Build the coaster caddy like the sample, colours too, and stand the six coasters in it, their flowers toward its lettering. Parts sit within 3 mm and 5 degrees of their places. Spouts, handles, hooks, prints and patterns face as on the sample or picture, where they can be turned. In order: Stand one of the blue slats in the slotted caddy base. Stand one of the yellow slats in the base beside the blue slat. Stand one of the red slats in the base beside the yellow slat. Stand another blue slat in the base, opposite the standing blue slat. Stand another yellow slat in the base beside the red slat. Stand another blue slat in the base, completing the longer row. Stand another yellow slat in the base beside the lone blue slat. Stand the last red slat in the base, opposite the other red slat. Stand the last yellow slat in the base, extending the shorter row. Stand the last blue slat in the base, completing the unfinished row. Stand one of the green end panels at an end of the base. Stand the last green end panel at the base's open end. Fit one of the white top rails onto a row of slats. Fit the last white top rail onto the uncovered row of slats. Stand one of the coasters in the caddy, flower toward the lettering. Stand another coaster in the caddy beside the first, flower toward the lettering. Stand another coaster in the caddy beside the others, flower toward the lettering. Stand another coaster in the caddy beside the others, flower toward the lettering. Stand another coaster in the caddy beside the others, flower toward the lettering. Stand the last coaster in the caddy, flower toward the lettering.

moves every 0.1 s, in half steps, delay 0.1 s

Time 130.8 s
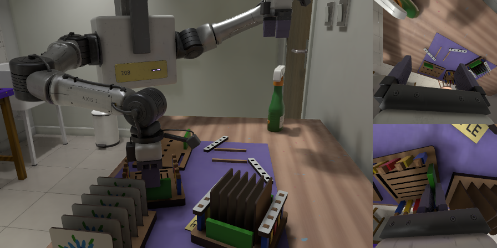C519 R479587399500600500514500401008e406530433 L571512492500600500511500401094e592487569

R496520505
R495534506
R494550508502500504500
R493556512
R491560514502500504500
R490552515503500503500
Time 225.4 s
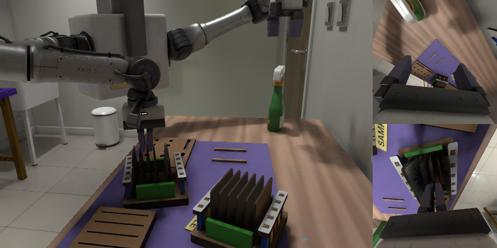C519 R475572415500600500401500487006e400511387 L579512498500600500539500408094e578487577

R509504502
R514506501
R512508502
R504506501
R500508500
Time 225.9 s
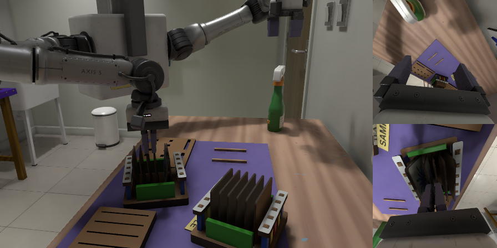C519 R477573416500600500401500487006e402512387 L579512498500600500539500408094e578487577

R498508499
hold
R499504502
R502504501
R504504501
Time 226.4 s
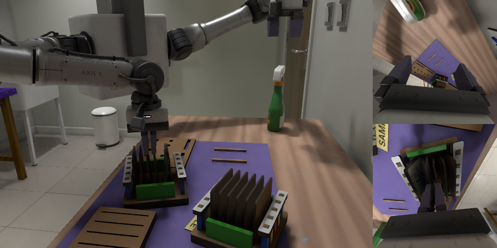C519 R477574416500600500401500487006e402512387 L579512498500600500539500408094e578487577

R506504502
R506504502
R504504501
hold
R502504501
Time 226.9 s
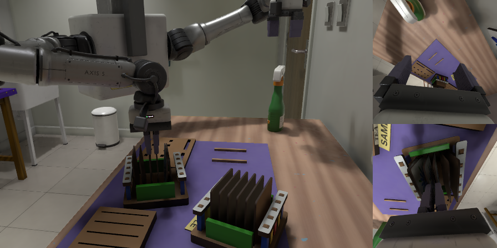C519 R479574416500600500401500487006e404512387 L579512498500600500539500408094e578487577

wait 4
R500502500
R500498500
R500496500
R500492500
R496488499
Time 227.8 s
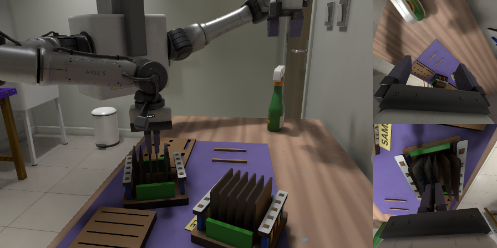C519 R479573416500600500401500487006e404512387 L579512498500600500539500408094e578487577

R480488496
R461492494e457490501
R451498493
R452504492
R473506496
